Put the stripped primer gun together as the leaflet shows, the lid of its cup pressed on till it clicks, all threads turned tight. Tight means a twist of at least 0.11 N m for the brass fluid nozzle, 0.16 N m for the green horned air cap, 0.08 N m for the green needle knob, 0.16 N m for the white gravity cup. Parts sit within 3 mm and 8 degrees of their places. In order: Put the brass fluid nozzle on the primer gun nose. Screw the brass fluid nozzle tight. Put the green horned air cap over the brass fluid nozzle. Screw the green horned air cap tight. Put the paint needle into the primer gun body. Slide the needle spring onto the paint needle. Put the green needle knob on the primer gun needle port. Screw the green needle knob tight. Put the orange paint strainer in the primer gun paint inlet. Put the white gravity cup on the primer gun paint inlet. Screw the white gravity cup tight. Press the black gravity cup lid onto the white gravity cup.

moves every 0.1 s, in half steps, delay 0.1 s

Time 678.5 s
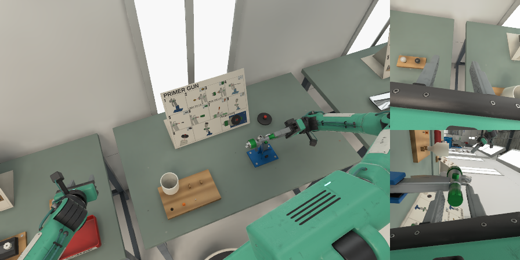C557 R585752404407499462511403476037e669683370 L404711336476564573595500532053e399653208

R530498508
R539500513
R542498515500500500490
R546498517
R543498513498500499500
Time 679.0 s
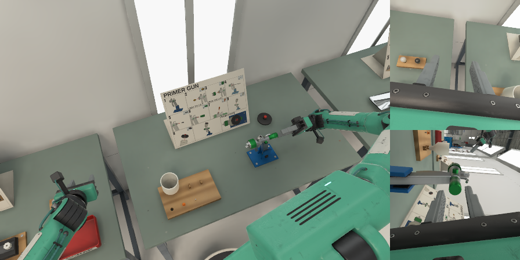C557 R595752408407499462510403476027e670683369 L404711336476564573595500532053e399653208

R531502499496500495500
R514504483491500492500
R492508458483500486500
R471512435478500478500
R450516411472502472500
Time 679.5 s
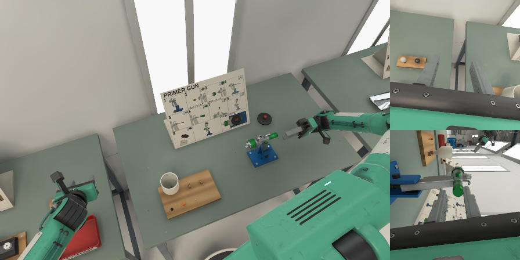C557 R596754401407505462500401488027e673680366 L405711336476564573595500532053e399653208

R436518399468504468500
R431520391464506466500
R431520391463506467500
R433520392465508468500
R430520393466510467500
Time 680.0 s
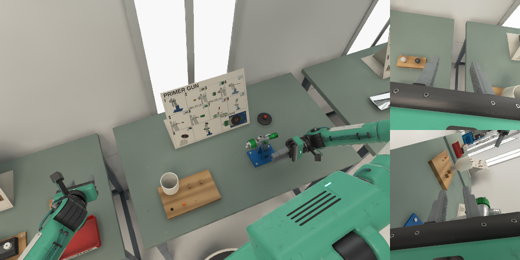C557 R579760374409520463472406520027e678675362 L404711336476564573595500532053e399653208

R430520393466512467500
R429520399466512467500e484516516
R421520413467514469500e472526528
R411518430467516469500e458534541
R398520448467516469500e431542560
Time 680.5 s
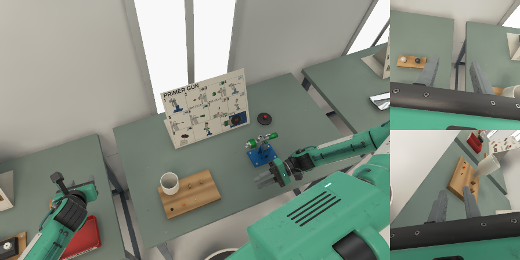C557 R558765349413535466451429551027e673680367 L404711336476564573595500532053e399653208

R388520466468518468500e406540575
R384520477470520469500e391536578
R380522484470520469500e382544568
R379522486470522469500e389558549
R381520487471524470500e406580522
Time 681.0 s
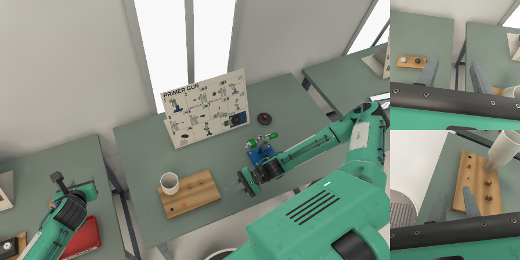C557 R526771344420551469447463576027e645692385 L404711336476564573595500532053e399653208

R381520487473524471500e418608494
R385520487472524472500e426624471
R395518490477524475500e430624457
R409514494480524479500e436612451
R437510498487518486500e454582455
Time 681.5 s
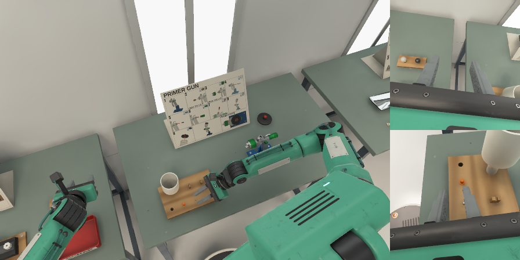C557 R496776340428563471459495591027e625721378 L404711336476564573595500532053e400653208

R461508500492512491500e468558463
R482504503
R496500502500504500500
hold
hold
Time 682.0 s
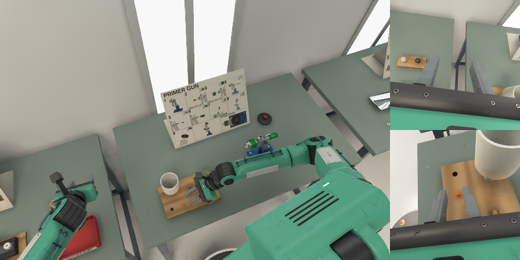C557 R491778340429565473465501594027e621729373 L404711336476564573595500532053e400653208

R503498499500500500500
hold
R500502500
R498506499e496512491
R495514497e493524480
R489524496e491534472
R486528496e488538465
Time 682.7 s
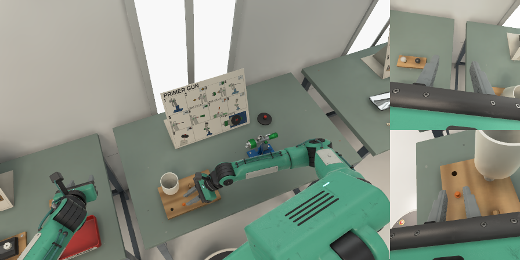C557 R489780340429565473465501594027e620733370 L404711336476564573595500532053e400653208

R487530495e487538462
R489526496e489532466
R492518498e489524475
R496510500e493516484
hold
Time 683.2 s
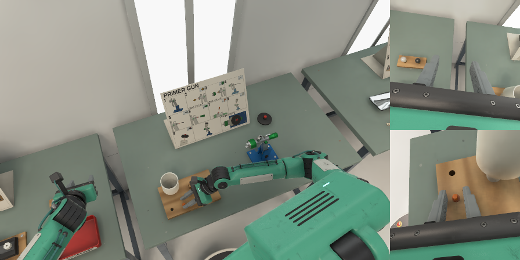C557 R486787339429565472465501593027e618741362 L404711336476564573595500532053e399653208

hold
hold
R503498499500500500494
hold
R503498499500500500494
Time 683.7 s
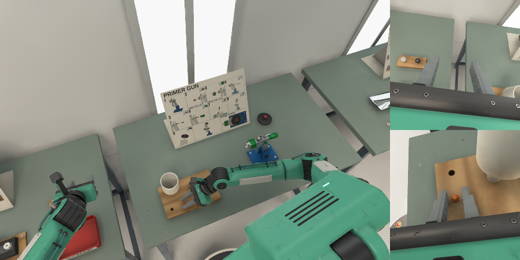C557 R485787339429565473465501594021e618741362 L404711336476564573595500532053e399653208

R503498499500500500494
R503498499502500501494
R503500499502500501495
R503500499500500500496
R503498499
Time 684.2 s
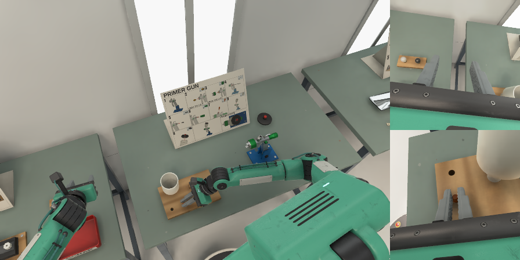C557 R485787339429565473465500593008e618741362 L404711336476564573595500532053e400653208

R503498499500500500497
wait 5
R504500500
hold
hold
R503494502
R504486500
R504474500e503504495
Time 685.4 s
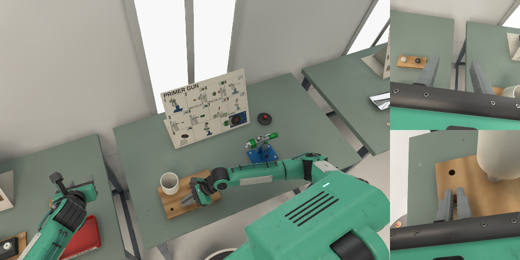C557 R485787339429565473464500593008e618741362 L404711336476564573595500532053e400653208

R506464501e505510487
R513456505499502502500e512504491
R524444511499506502500e523502488
R539436520499510502500e540512470
R555430529498512503500e555508465
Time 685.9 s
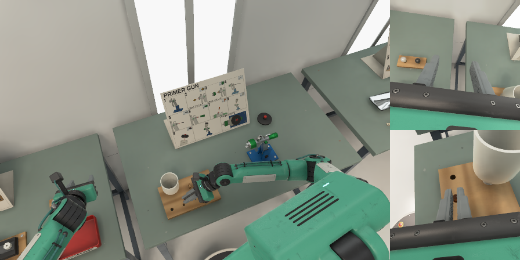C557 R489775341428564474467501595008e624743357 L404711336476564573595500532053e400653208

R570430538495516504500e569500464
R581430547495518504500e580486473
R590436552495520504500e585482468
R592440553496520507500e590470471
R595446552496520507500
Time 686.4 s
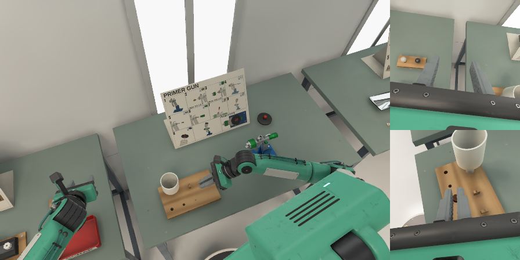C557 R509757353422561484483504598008e646739349 L404711336476564573595500531053e399653208

R596450553496518507500
R598452554493518508500
R595452555493518508500
R595452555493518508500
R593454551493518508500
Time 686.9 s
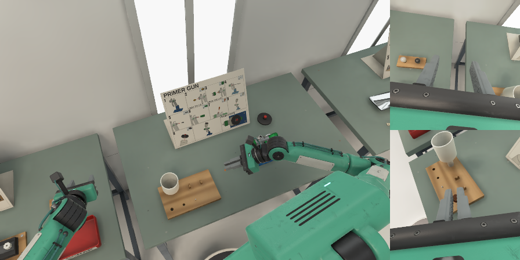C557 R535744368417555495500508600008e674714347 L404711336476564573595500531053e399653208

R582460545495516509500
R568466539496512507500e551400488
R565468540496512507500e539466453
R577468547495514509500e530528411
R594470554495518509500e525552392
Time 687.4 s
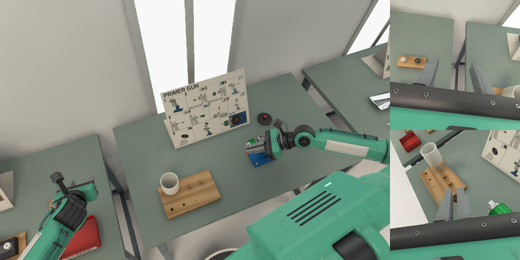C557 R555735380413550504513514598008e688697336 L404711336476564573595500531053e399653208

R600476555494518510500e514550400
R592490553492518509500e505544420
R573504545493516508500
R550512533496514507500
R528514519496510507500
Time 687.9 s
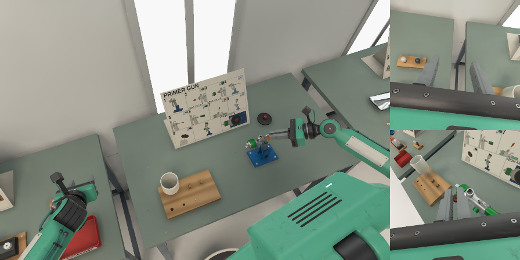C557 R578732393411543515526521594008e689708316 L404711336476564573595500532053e399653208

R512514507497506505500
R504508500499504502500
R501502498
hold
hold
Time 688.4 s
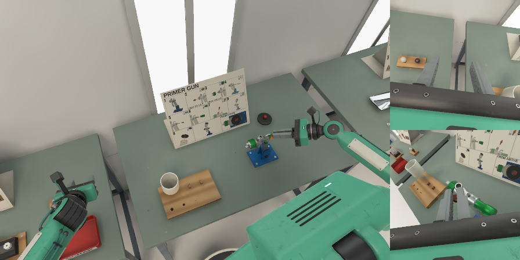C557 R580734395411541518529523593008e689710314 L404711336476564573595500532053e399653208

hold
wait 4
R495498501
R486496504
R479496509
R473496510
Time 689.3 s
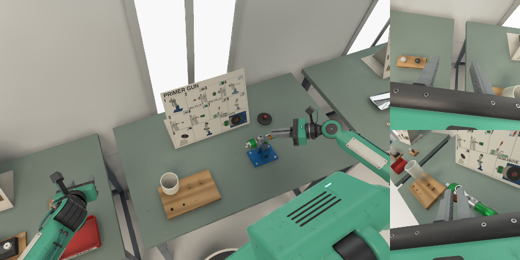C557 R578734397411541518529523593008e689709318 L404711336476564573595500532053e399653208

R471498514
R473500510
R480500507
R489500503
hold
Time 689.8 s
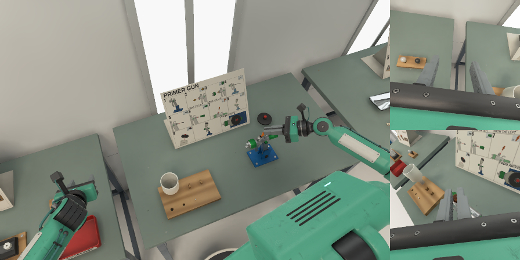C557 R571734400411541518529523593008e687707325 L404711336476564573595500532053e399653208

hold
hold
R499500497
R499502497499500502500
R499504497
R498508496
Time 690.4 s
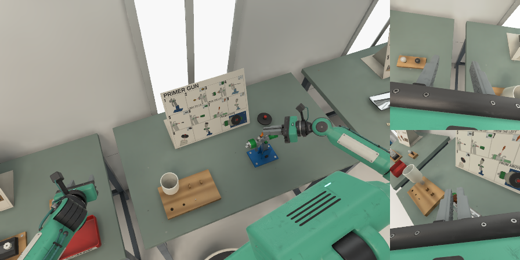C557 R571735399410541518529524593008e687708325 L404711336476564573595500532053e399653208

R497508498
R498510496
R498510496
R498508496
R498508496
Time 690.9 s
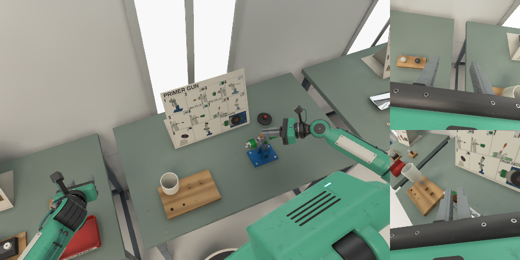C557 R570738399410541518529523593008e686709325 L404711336476564573595500532053e399653208

R498510496
R498510496
R498508496
R501498498
hold
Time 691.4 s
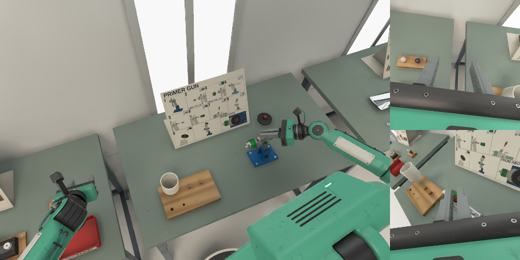C557 R569739399410540518529523593008e686710325 L404711336476564573595500532053e399653208

hold
hold
hold
hold
R501498498500500500515
hold
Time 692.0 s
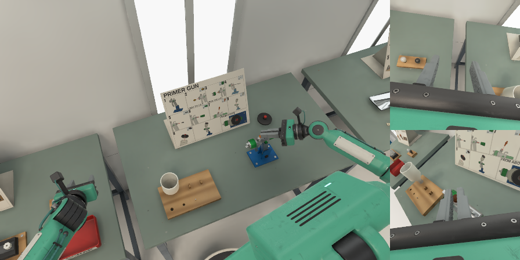C557 R569739399410541518529523593020e686710326 L404711336476564573595500532053e399653208

hold
R501498498502500501500
hold
hold
R506496497
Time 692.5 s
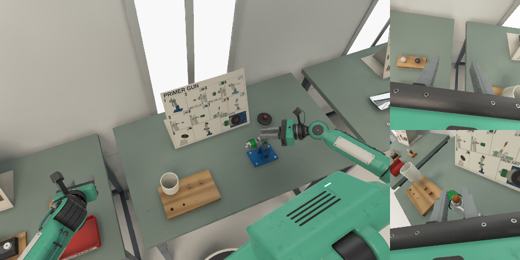C557 R569739399410540518529523593023e686710325 L404711336476564573595500532053e399653208

R512492495
R520488493
R528486491
R534484489
R534482489504498498540
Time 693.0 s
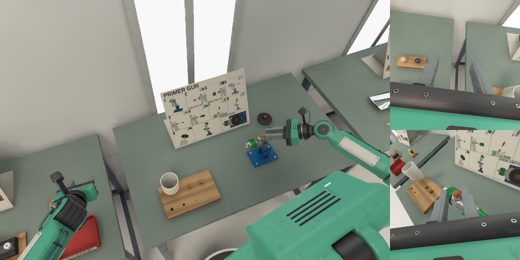C557 R575736398410540518529523593023e688710319 L404711336476564573595500532053e399653208

R515482486514492492540
R489486482525486484540
R456492477537478475540
R433498473546472469532
R430498473545470470500
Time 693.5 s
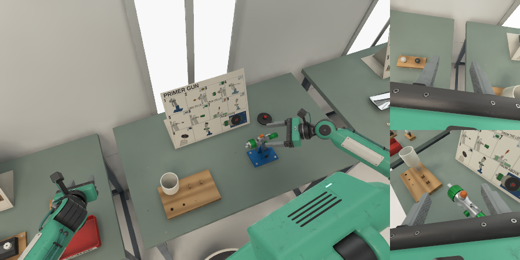C557 R569734393416551517516494599096e689702328 L404711336476564573595500532053e399653208

R440498477537474475500
R447500479531476479500
R450500478530476480500
R462500482526480483500e470454573
R470498487520482486500e474512538
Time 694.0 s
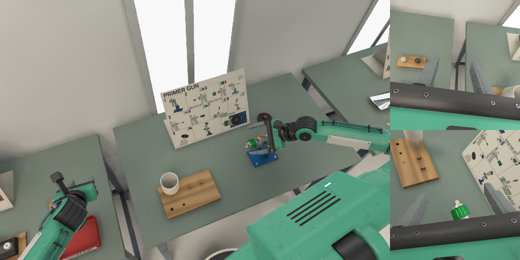C557 R554734388424563515489464593096e684684352 L404711336476564573595500532053e399653208

R473498487517484487500e475550520
R473500487517484487500
R471500486516484488500
R470500487516482488500
R457500482522476482500
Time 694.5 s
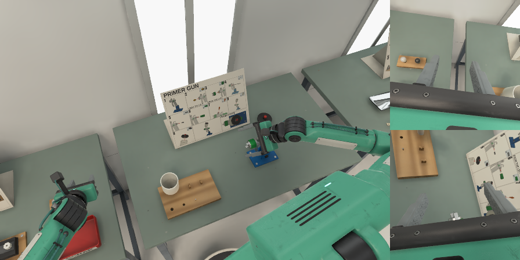C557 R546734385429569514470453583096e676699356 L404711336476564573595500532053e399653208

R441502475530464476500
R424502468538454471500
R413502463541446466500
R404502458540438463500
R399502458538430462500
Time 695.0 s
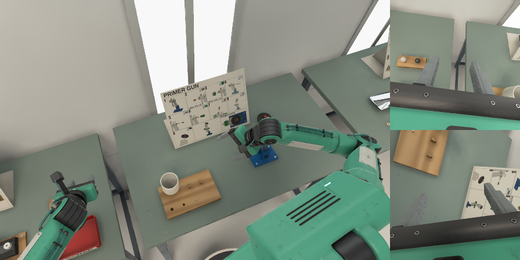C557 R525736376445583511427446541096e643719372 L404711336476564573595500532053e399653208

R399502458535428463500
R400502456531426462500
R403504456525426464500
R405512457522422466500
R410524460517422466500
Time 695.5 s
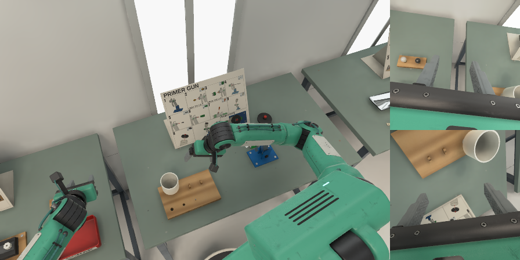C557 R497738365471595506409474468096e599717385 L404711336476564573595500532053e400653208

R414540462512418468500
R421552466508420470500
R435556469505428475500
R448552474501438478500e415480483
R463540481500454484500
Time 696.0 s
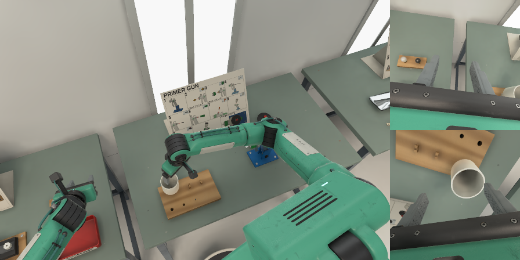C557 R477751356496600501447499415096e569710383 L404711336476564573595500532053e400653208

R476524489498470492500
R490510494499486497500
R501502498500496500500
hold
R503498499
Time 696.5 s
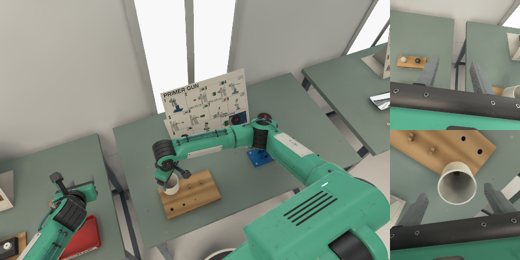C557 R474755355500600500460500408096e564709381 L404711336476564573595500532053e400653208

hold
R501504498
R501514498
R501526498
R501536498
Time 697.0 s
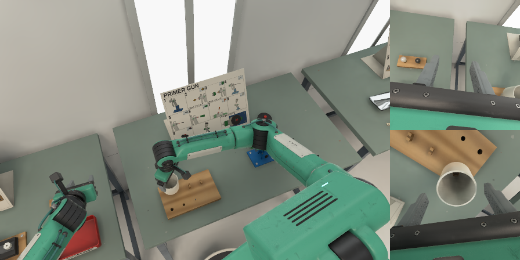C557 R473758355500600500460500408096e564711380 L404711336476564573595500532053e400653208

R500540496
R500540496
R499530497
R503520499
R503508499
